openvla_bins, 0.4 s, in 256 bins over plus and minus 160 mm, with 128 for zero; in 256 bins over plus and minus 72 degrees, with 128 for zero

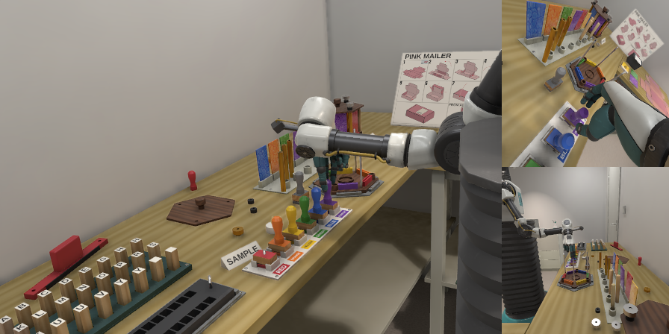R 190 39 1281, 9 94 31, 38 -33 87, 39, tips 12 19 124, 24 74 125, 6 74 125, -10 41 59, -22 40 54. Base. Camera 546, -10 -94 -32

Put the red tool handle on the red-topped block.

125 107 121 128 128 128 107 128 128 128 128 126 128 128 127 128 128 128 131 128 129 130 128 128 128
